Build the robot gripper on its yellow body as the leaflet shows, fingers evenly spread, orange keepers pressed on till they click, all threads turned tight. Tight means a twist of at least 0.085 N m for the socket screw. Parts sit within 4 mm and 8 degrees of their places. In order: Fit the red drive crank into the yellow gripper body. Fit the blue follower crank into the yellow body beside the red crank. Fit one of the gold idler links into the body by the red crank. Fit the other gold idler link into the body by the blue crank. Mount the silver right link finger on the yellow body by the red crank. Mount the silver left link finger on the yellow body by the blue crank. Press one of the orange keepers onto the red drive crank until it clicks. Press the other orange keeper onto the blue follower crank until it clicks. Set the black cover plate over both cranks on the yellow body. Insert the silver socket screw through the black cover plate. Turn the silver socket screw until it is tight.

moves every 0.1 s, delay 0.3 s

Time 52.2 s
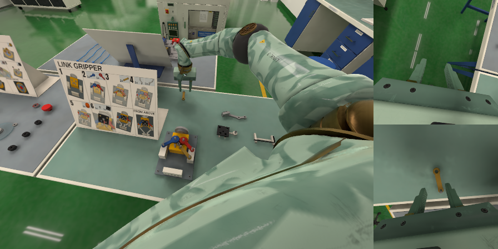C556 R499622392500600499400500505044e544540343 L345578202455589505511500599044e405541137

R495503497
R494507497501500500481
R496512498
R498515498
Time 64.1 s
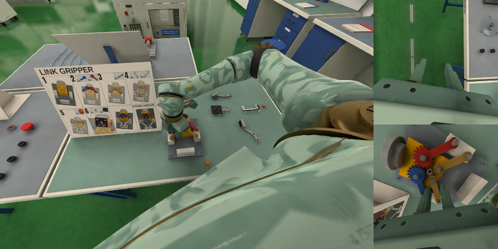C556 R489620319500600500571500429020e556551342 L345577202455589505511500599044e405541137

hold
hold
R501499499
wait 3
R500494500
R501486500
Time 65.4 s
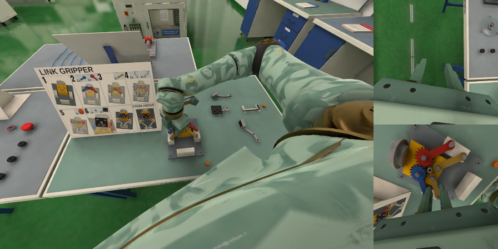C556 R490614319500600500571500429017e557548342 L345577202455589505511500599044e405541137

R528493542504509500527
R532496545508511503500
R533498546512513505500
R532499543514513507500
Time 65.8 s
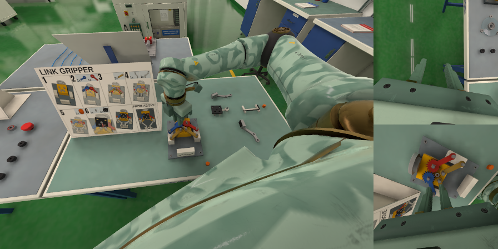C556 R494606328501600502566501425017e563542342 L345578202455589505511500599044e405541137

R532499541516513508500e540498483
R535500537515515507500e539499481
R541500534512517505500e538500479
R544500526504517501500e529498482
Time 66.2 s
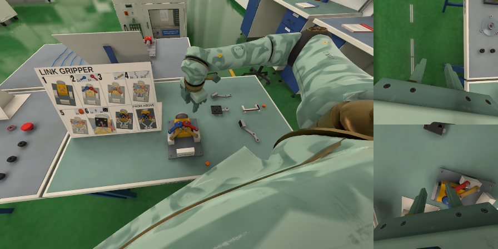C556 R508604348495598517551517416044e582541337 L345577202455589505511500599044e405541137

R544500520497517497500e517494488
R537500521492516493500e504497497
R529500525489514490500e490498507
R523501525488512490500e483497512
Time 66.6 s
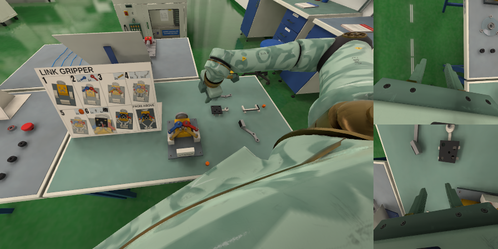C556 R525604362495594534528534410044e597540329 L345578202455589505511500599044e405541137

R522502525488512490500
R524505527489512489500
R526510528490511488500
R527522529492512489500
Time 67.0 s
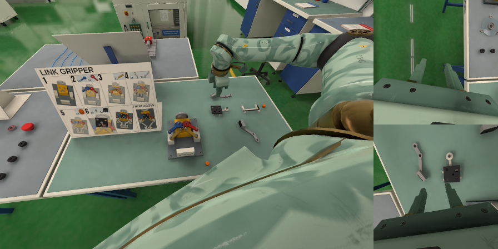C556 R540605372513598518511517402044e596539330 L345578202455589505511500599044e405541137

R524532526495511491500
R516532517498508493500
R506525507501504496500
R501515502502502498500
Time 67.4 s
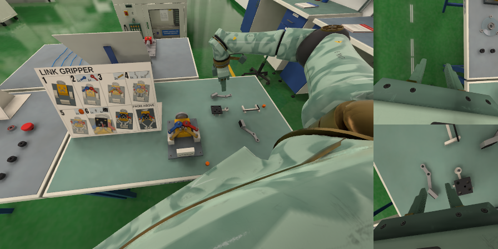C556 R551610385529596499494501400044e584540336 L345578202455589505511500599044e405541137

hold
hold
hold
R499509500501500501480
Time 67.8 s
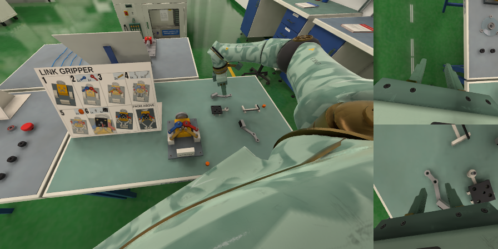C556 R555621389536593494485500401044e577546339 L345578202455589505511500599044e405541137

R498518500502500501500
R498520500
R499516500
R499510500
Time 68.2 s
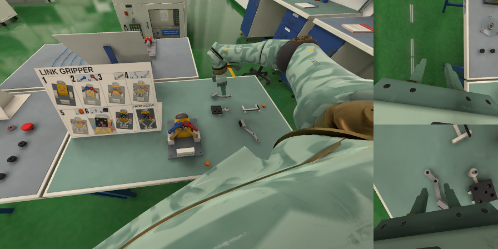C556 R555623389535593495485501401024e577547339 L345578202455589505511500599044e405541137

R500505500
hold
hold
R500500500500500500476
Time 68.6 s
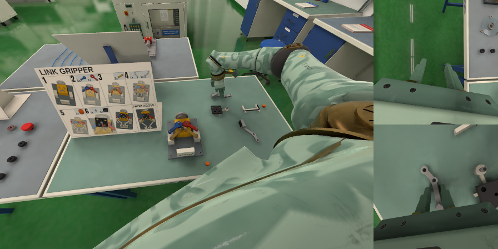C556 R555630390535594496485502401024e575551338 L345578202455589505511500599044e405541137

hold
hold
hold
hold
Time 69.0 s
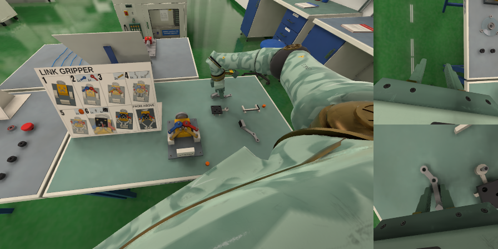C556 R555630390535594496485502401012e575551338 L345578202455589505511500599044e405541137

hold
R500492500
R500483500
R500471498500498501500
R499461496501495501500
R494455488503491503500
R487455477505487506500
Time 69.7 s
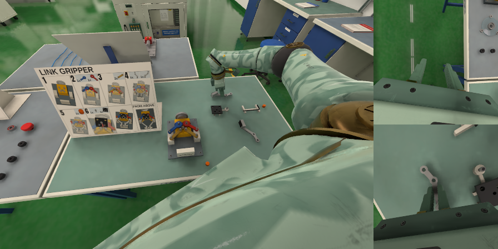C556 R554627390535594496485502401011e576549338 L345578202455589505511500599044e405541137

R484465470508486508500
R482477467510486508500
R481488468510485509500
R481493470510485509500
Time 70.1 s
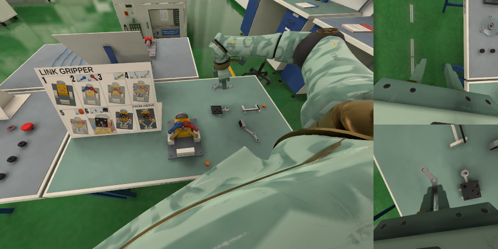C556 R551609384530595506498507400011e587540335 L345578202455589505511500599044e405541137

R479496474511485509500
R475499479510483508500
R464500485506479503500e493498506
R455500486501477498500e474498519
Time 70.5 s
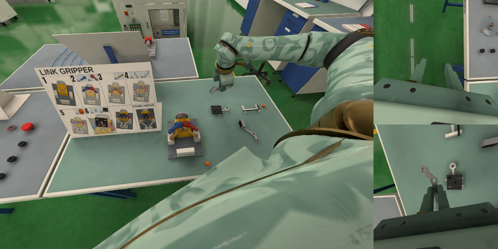C556 R543602371514595527518524405011e600538327 L345578202455589505511500599044e405541137

R453499477496478491500e462499526
R459500464492481486500e452495528
R470500452492485485500
R480500445493488486500
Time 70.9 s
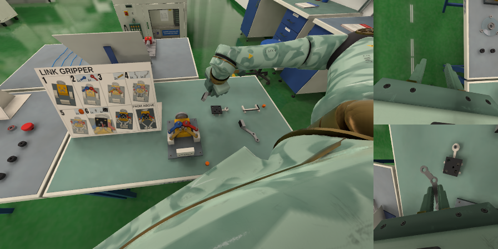C556 R528602363500593538544534417011e597538329 L345577202455589505511500599044e405541137

R485501442495490487500
R486504443497491489500
R488508443498491492500
R491512445498491494500
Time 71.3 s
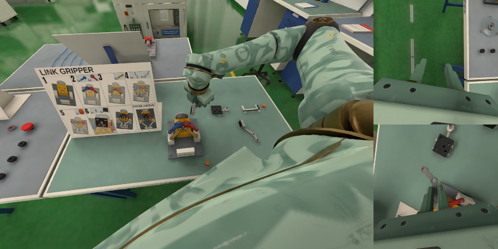C556 R513602341513595528570511429011e572536341 L345578202455589505511500599044e405541137

R497515458499493496500
R503515474499496499500
R503510488
hold
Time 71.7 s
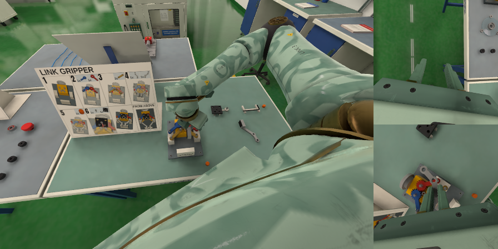C556 R508606319520594529579502439011e555538343 L345578202455589505511500599044e405541137

R500500499
hold
hold
hold
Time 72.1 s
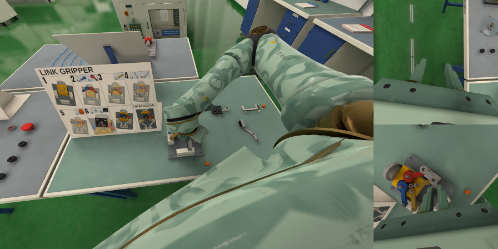C556 R509610313520594529581501441011e550542343 L345578202455589505511500599044e405541137

R500504500501500500500e496498500
R499508500e494498500
R499506500e496500500
hold
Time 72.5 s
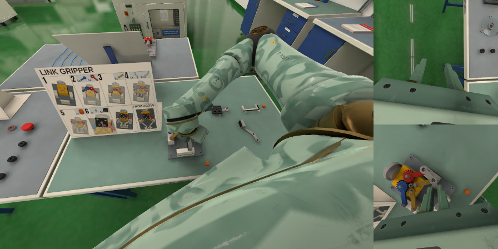C556 R509610312520594529581501441011e550542343 L345578202455589505511500599044e405541137

hold
hold
R500501500
R500502501500501501500
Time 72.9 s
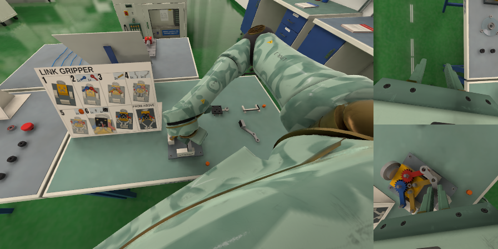C556 R508612312520593530581501441011e548542343 L345578202455589505511500599044e405541137

R500503500
R500503500
R500503499
R500502499
